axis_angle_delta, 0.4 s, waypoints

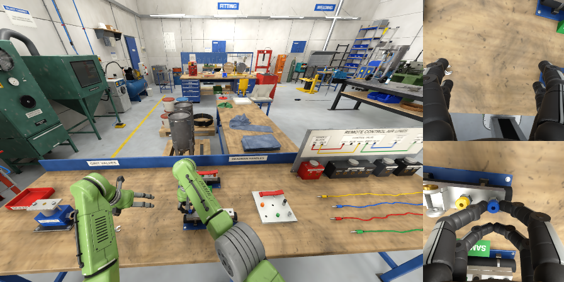R 533 78 96, 0 0 -100, -11 99 0, 12, tips 18 -14 146, 18 14 146, -18 5 142, -18 -6 143. L 516 314 157, 38 -9 -92, 11 -98 15, 126, tips 18 74 147, 18 -74 147, -18 -74 147, -18 74 147. Base. Camera 123 -3 736, 84 -5 -54, -6 -100 0

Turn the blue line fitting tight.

right position: -0.2 -1.1 0.1; rotation: 0.00 -0.01 -1.00 36.9; gripper: 0.1; thumb: 0.0 1.3 -0.6; index: 0.0 -1.8 -0.8; middle: 0.0 -0.8 -0.4; ring: 0.0 0.8 -0.4
left position: 0.0 0.0 0.0
base: 0.0 0.0 0.0
